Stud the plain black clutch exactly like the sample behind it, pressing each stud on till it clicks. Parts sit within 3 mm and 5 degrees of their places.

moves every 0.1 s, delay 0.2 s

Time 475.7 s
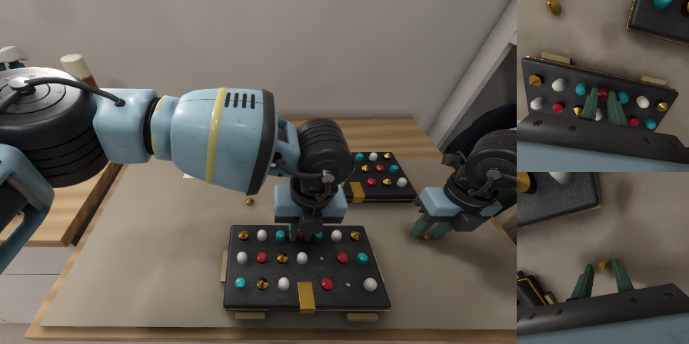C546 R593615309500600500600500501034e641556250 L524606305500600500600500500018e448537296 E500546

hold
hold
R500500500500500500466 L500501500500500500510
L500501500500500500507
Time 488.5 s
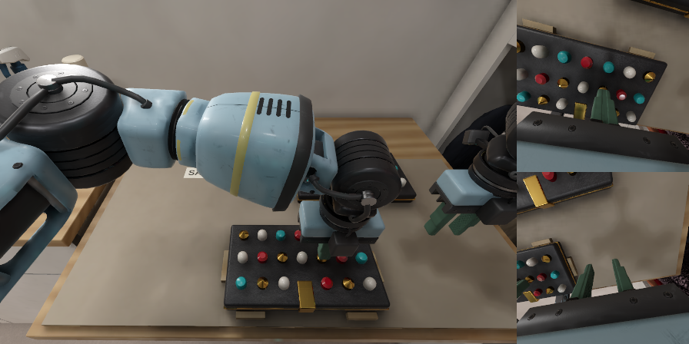C546 R585594300500600500600500500034e642550251 L533603295500600501600500500000e457536296 E500546

R499491497 L459480492500500500540e459485502
R498492497 L453485490500500500540e455487500
R498492498 L452487491499500500527
R499493498 L452488491
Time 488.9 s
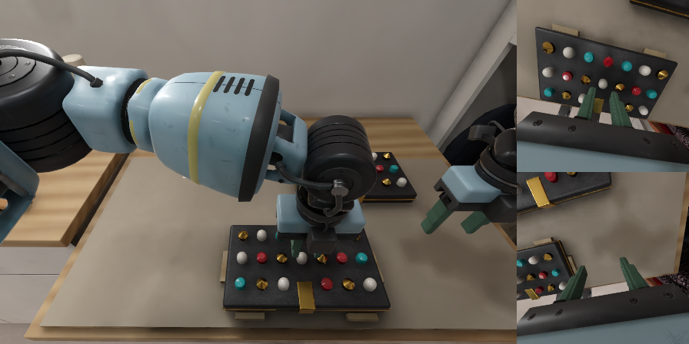C546 R585591299500600500600500500060e642549250 L524596293500600500600500500026e445530296 E500546

R499493498e501494499 L452488491
R499493497 L452489491
R499493497 L452489491
R499493498 L452489491
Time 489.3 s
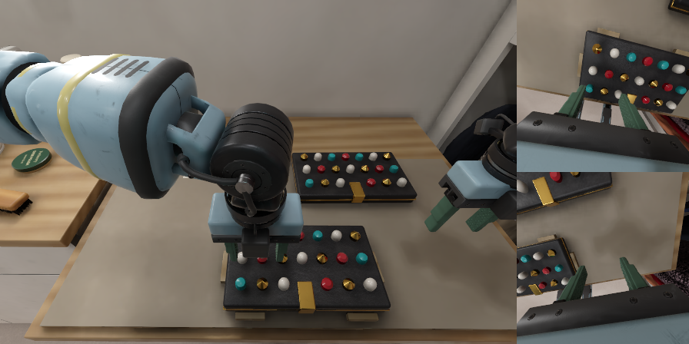C546 R584588298500600500600500500060e642548250 L500590288501600500600499500060e423526293 E500546

R499492498 L453488492e452495478
R500493497 L455489492e455496475
R500494498e501497499 L459490492e460499474
R499495499e500500501 L469493494e470500477
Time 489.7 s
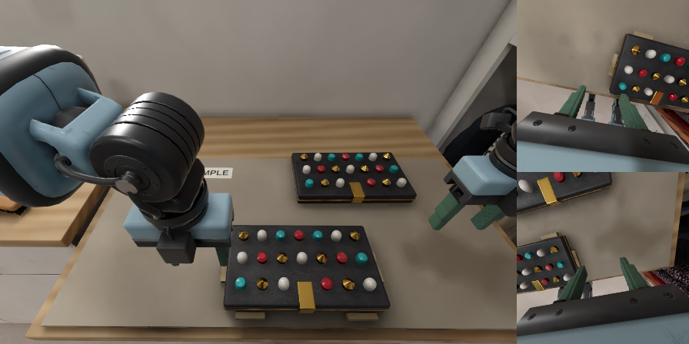C546 R584584297500600500600500500060e642546250 L479586284501600500600499500060e402524285 E500546

R499497499 L478495496
R500498499 L489497498
L497499500
hold
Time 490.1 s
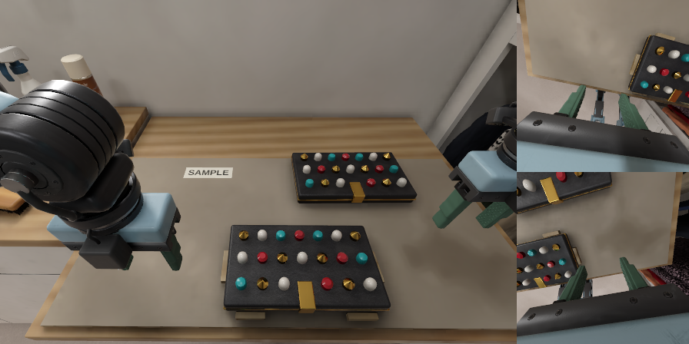C546 R583582296500600500600500500060e642545250 L464582281500600500600500500060e388524275 E500546

hold
hold
hold
hold
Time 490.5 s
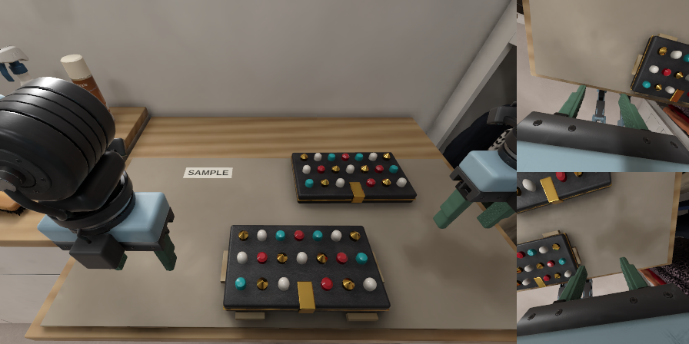C546 R583582296500600500600500500060e642545250 L464582281500600500600500500060e387524274 E500546

hold
hold
hold
hold
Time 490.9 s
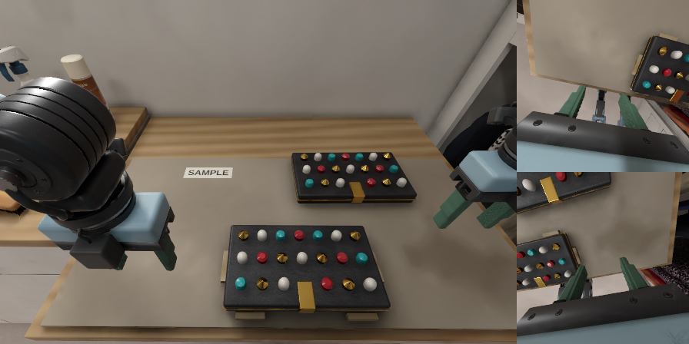C546 R584582296500600500600500500060e642545250 L464582281500600500600500500060e387524275 E500546

hold
hold
hold
hold
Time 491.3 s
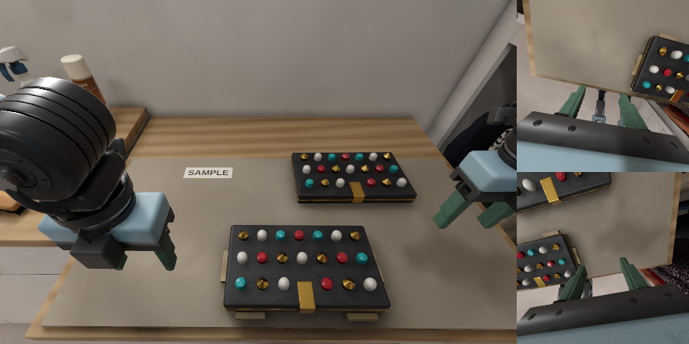C546 R584582296500600500600500500060e642545250 L464582281500600500600500500060e387524275 E500546

done
